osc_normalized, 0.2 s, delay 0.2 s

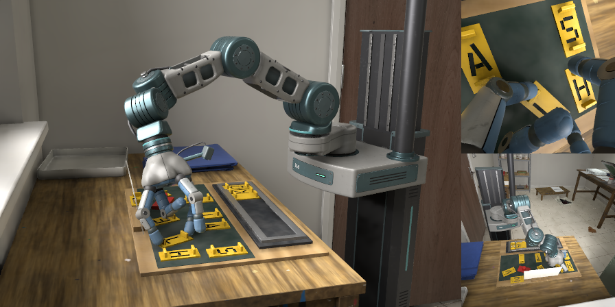R 660 250 30, -10 43 -90, 97 23 0, 54, tips 0 -14 158, 62 0 158, 0 59 157, 24 0 98. Camera 1048 1141 425, -48 -85 -24, -87 49 1

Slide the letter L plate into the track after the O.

[-0.001, -0.002, 0.057, 0.000, 0.000, 0.000, 0.51, 0.000, 0.000, 0.000, 0.000, 0.000, 0.000, 0.000, 0.000, 0.000, 0.000, 0.000, 0.000]
